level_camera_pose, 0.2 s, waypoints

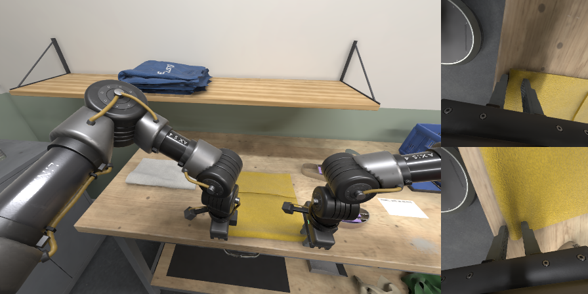R 263 543 298, 2 99 15, 13 -15 98, 24. L 4 542 321, 2 99 15, 12 -15 98, 24. Base. Head 6 34. Camera 712, 0 57 82, 100 0 0
R566636324502599515513485598024 L501636330502599515512485598024 B500500500 E500500

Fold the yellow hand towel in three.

R566636325502599515513485598018 L501636331502599515512485598018
